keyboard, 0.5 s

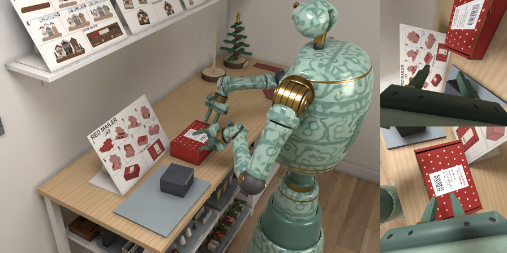R 103 1000 1599, -37 91 -21, -79 -19 58, 32. L 48 968 1396, -74 50 45, 43 86 -25, 66. Base. Camera 1143, 0 54 84, 100 -1 0

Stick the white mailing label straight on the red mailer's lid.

R> d51 r34 w71 z34
